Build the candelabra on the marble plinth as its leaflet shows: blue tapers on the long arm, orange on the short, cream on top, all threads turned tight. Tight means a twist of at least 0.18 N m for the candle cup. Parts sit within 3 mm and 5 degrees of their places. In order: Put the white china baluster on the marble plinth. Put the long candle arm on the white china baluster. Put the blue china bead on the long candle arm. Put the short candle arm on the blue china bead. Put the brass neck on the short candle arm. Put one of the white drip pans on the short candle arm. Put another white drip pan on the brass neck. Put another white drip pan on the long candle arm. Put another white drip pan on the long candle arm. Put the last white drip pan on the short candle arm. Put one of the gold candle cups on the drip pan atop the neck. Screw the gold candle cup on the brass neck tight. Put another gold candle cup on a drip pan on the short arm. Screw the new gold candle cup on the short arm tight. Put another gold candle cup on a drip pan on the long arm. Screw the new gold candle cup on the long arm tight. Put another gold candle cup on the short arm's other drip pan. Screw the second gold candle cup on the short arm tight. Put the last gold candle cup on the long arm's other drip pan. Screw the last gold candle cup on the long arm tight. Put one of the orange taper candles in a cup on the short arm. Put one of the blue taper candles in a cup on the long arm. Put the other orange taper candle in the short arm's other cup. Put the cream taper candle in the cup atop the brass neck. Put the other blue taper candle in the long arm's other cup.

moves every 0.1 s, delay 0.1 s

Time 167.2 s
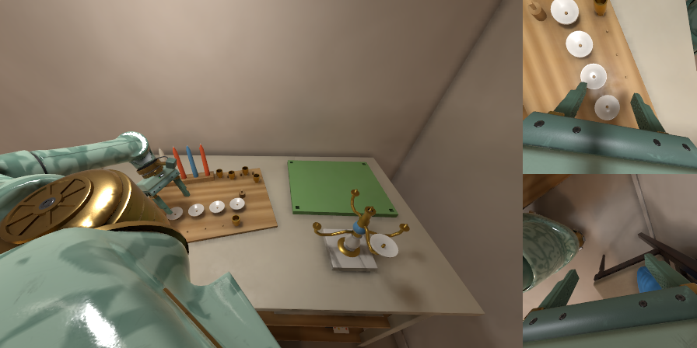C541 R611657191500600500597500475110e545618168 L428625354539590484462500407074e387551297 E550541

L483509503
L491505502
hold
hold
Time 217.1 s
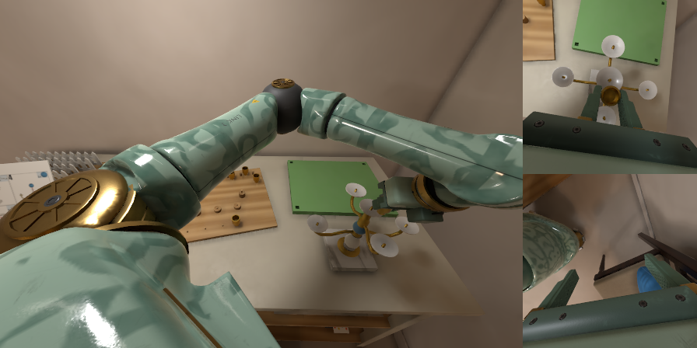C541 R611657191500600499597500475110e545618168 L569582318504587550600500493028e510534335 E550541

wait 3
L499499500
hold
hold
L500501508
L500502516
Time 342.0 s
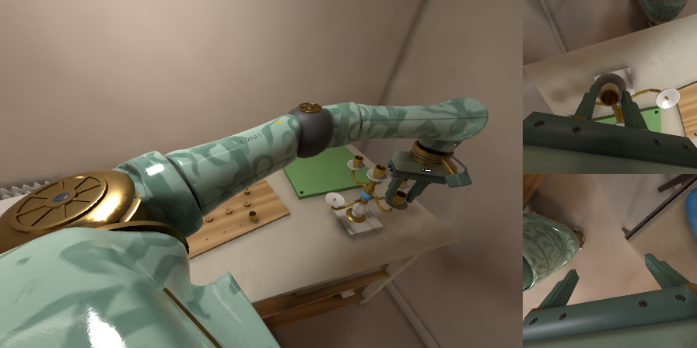C541 R611658191500600499597500475110e545618168 L592595336500600500400500501038e520540326 E550541

L500499499500458500500
L500500500500480500500
L499500500500495500500
hold
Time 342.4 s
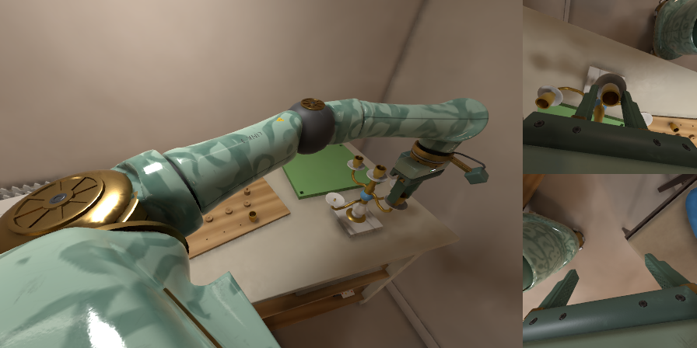C541 R611658191500600500597500475110e545618168 L592595336500600500407500463038e520539326 E550541

hold
L500499500500500500479
hold
hold
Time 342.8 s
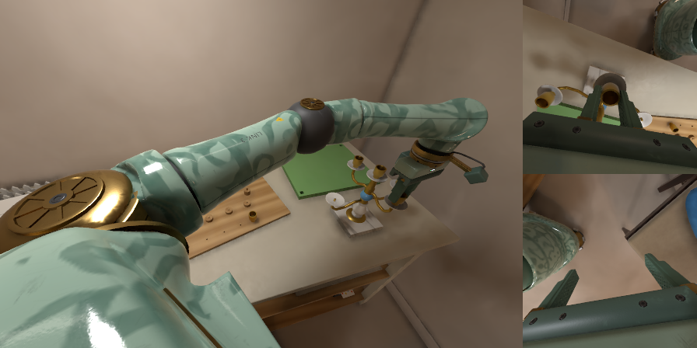C541 R611658191500600499597500475110e545618168 L592595336500600500407500463028e520539326 E550541

hold
L500500499500513500500
L500500499500535500500
L500500499499550500500
L499500499499555500500
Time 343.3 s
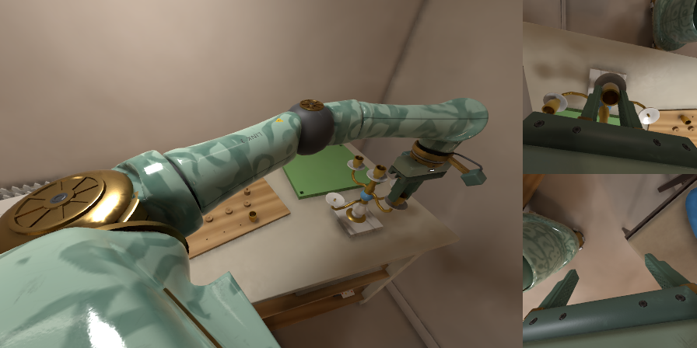C541 R611658191500600499597500475110e545618168 L592595336500600500401500487028e520540326 E550541

L499500499499556500500
L499500499499556500500
L498500499499555500500
L498500500499555500500e499503500
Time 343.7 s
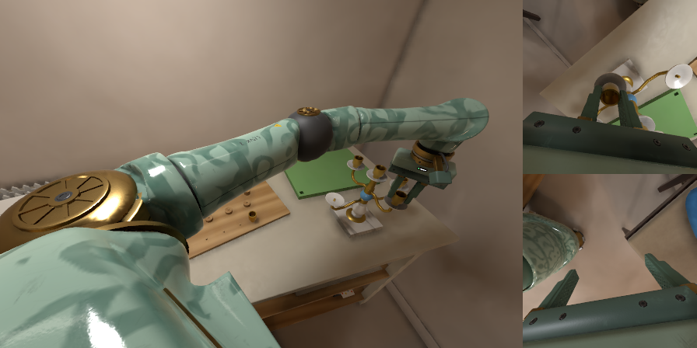C541 R611658191500600499597500475110e544618168 L592595336500600501424500565028e520543325 E550541

L498500500499556500500
L497500500499556500500
L497500501499555500500
L497500501499555500500
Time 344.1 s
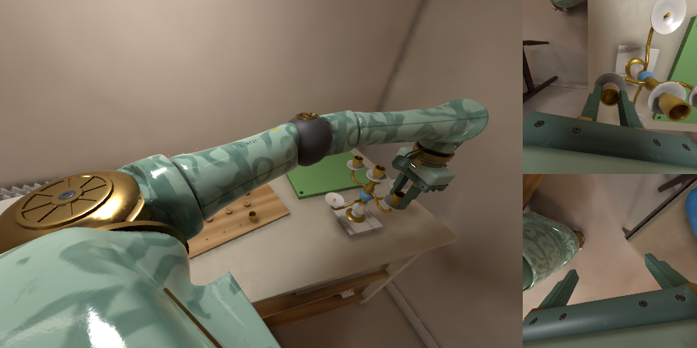C541 R611658191500600500597500475110e544618168 L592595335500600500497500600028e520545326 E550541

L497500502499555500500
L498500502500555501500
L498500502500556501500
L498500502500556500500
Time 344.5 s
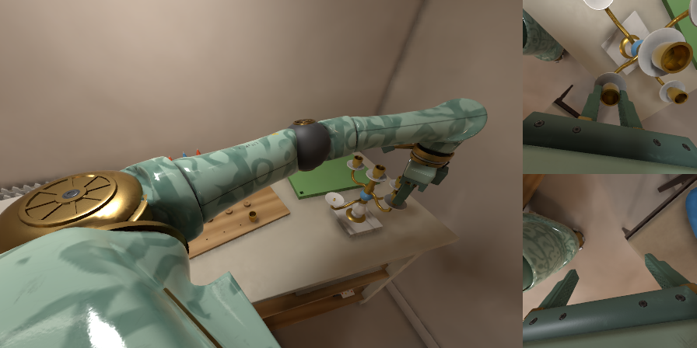C541 R611658191500600500597500475110e545618168 L592595335500600500572500570028e521548325 E550541

L498501503500555500500
L499501503500555501500
L499501503500555501500e502501498
L499500503500555500500
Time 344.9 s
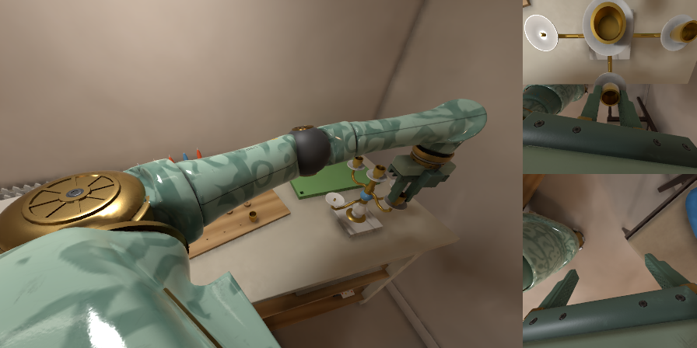C541 R611658191500600500597500475110e545618168 L592595335500600500600500493028e521551324 E550541

L499500504500556500500
L499500503500556500500
L499501503500555500500
L500500502500555500500
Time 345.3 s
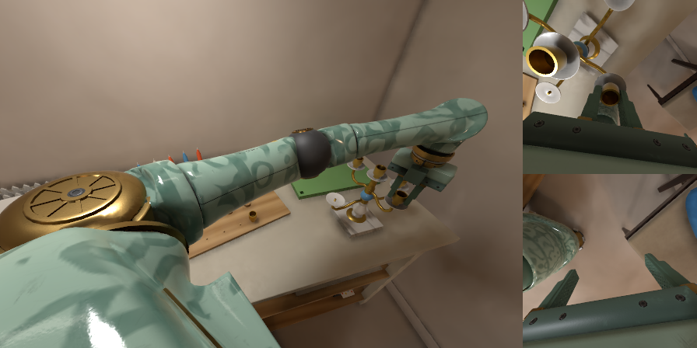C541 R611658191500600500597500475110e545618168 L592595335500600500553500415028e521552324 E550541

L500500502499543500500
L500500502499521500500
hold
hold
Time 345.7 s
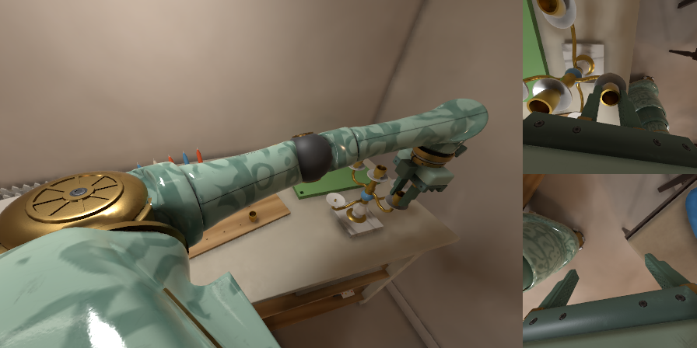C541 R611658191500600500597500475110e545618168 L592595335500600500506500400028e522553323 E550541

L500500502500499500510
hold
hold
hold
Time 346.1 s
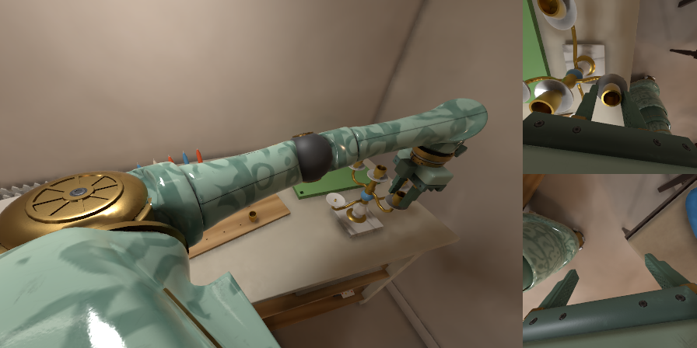C541 R611658191500600499597500475110e545618168 L592595336499600500506500400038e522553322 E550541

L499499499500496500500
L499500499500477500500
L499500500500456500500
L500499500500446500500
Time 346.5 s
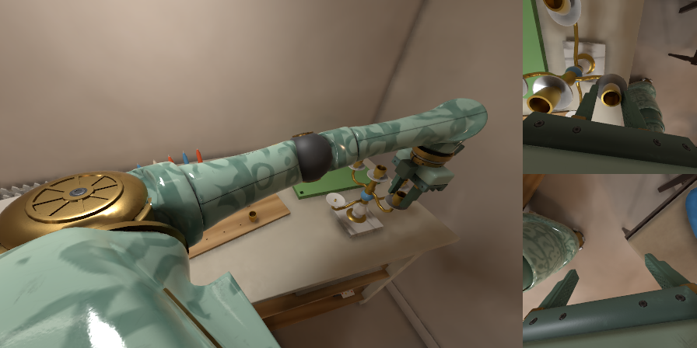C541 R611658191500600499597500475110e545618168 L592595336500600500530500404038e521552323 E550541

L500499500500445500500e499493503
L500499500501445500500
L499499500501444500500
L499500499500444500500
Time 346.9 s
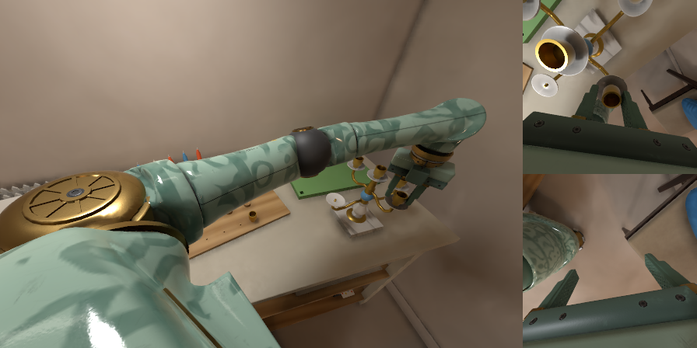C541 R611658191500600499597500475110e545618168 L592595336500600500590500457038e521550324 E550541

L500500500500445500500
L500499500500445501500
L500499499500444501500
L499500499501444500500
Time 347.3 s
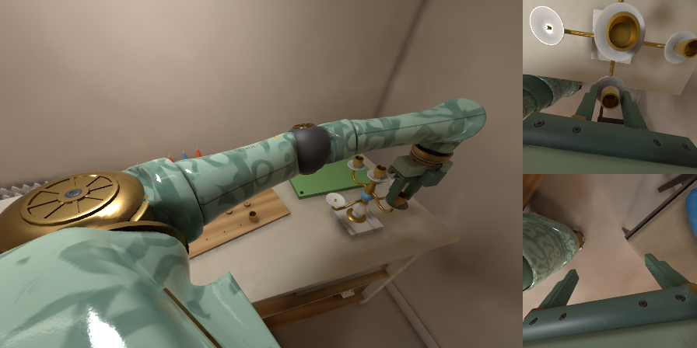C541 R611658191500600499597500475110e545618168 L592595336500600500596500529038e521549324 E550541

L499499500501445500500
L499499500500445500500e499492502
L500499500500444500500
L500499500500444500500
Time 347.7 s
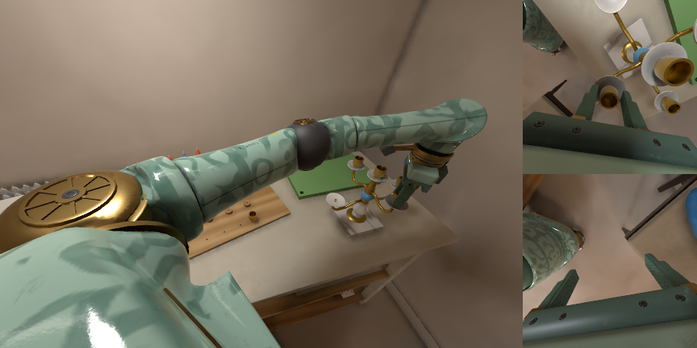C541 R611658191500600499597500475110e545618168 L592596336500600500533500595038e520546325 E550541

L499499500500445500500
L499500500500445500500
L499500500500445501500
L500499499500444500500
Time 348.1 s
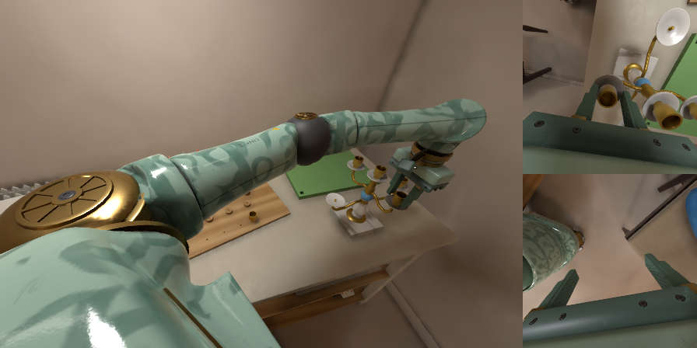C541 R611658191500600499597500475110e545618168 L592596336500600500452500588038e520544326 E550541

L500499499500444500500
L499500500500445500500e499491502
L499499500501445500500
L500499500501445500500
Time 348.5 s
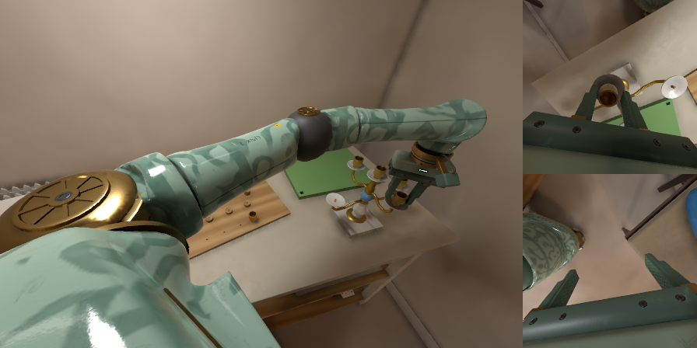C541 R611658191500600499597500475110e545618168 L592596336500600500403500523038e520541326 E550541

L500499500500448500500
L500499500500468500500
L499499500500489500500
hold
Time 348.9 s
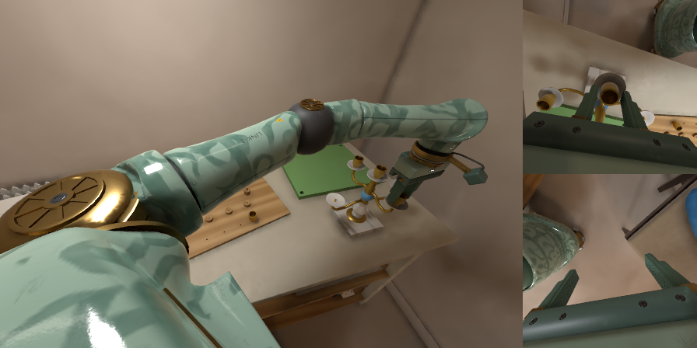C541 R611658191500600499597500475110e545618168 L592595336500600500407500464038e520539326 E550541

hold
L500500500500500500480
hold
hold
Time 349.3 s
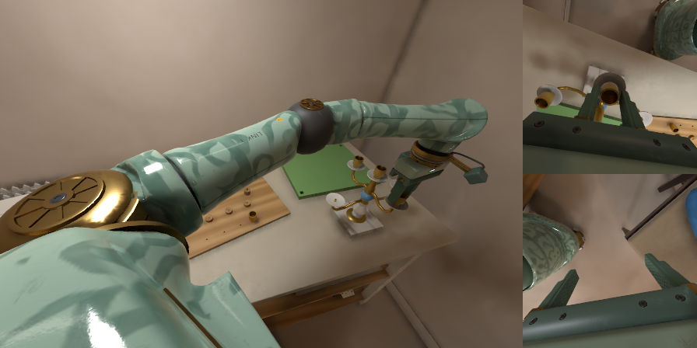C541 R611658191500600499597500475110e545618168 L592595336500600500407500463028e520539326 E550541

hold
L499500500500504500500
L499500500500524500500
L499500499499544500500
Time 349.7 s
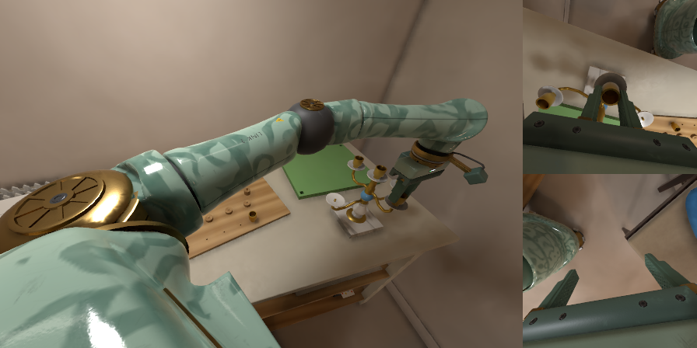C541 R611658191500600499597500475110e544618168 L592595336500600500403500477028e520540326 E550541

L499500499499554500500
L498500499499556500500
L498500499499556500500
L498500500499556500500
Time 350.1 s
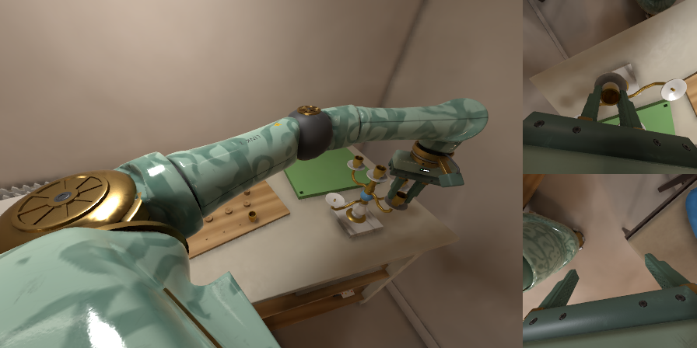C541 R611658191500600500597500475110e544618168 L592595336500600500417500555028e520543326 E550541

L498500500500556500500
L497500501500556500500e499503501
L497500501499556500500
L497500502499556500500
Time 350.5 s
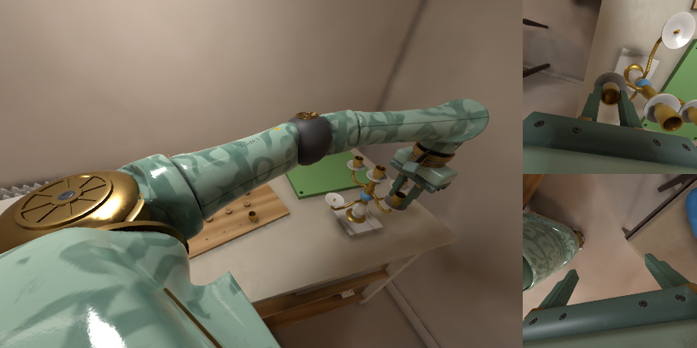C541 R611658191500600500597500475110e544618168 L592595335500600500485500599028e520545326 E550541

L497501502500556500500
L497501503500556500500
L497501504500556500500
L498501504500556500500
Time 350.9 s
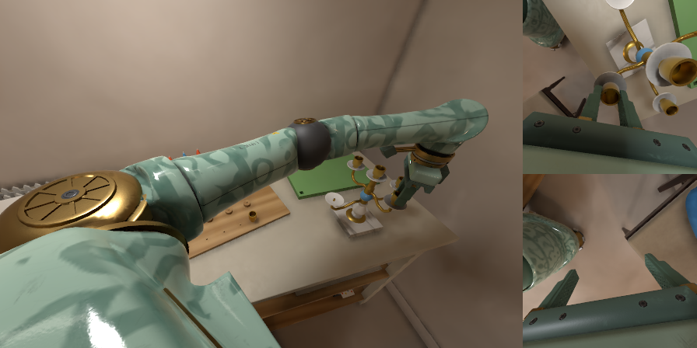C541 R611658191500600500597500475110e545618168 L592595335500600500564500577028e521548325 E550541

L498502504500556500500
L498502504500556500500
L499502504500556500500
L500502504500556500500e502501498
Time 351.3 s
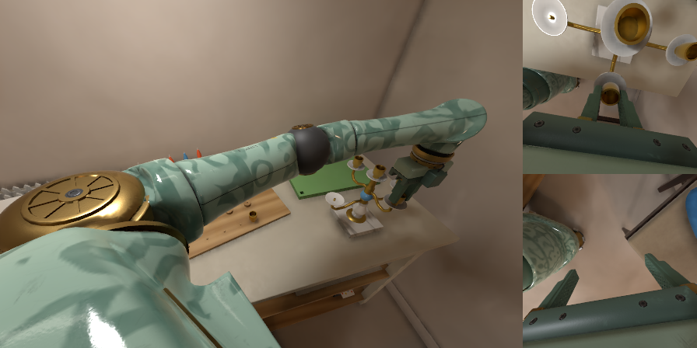C541 R611658191500600500597500475110e545618168 L592595335501600499600499504028e521550325 E550541

L499502505501556500500
L499502505501556500500
L499501505501556500500
L500502504500556500500
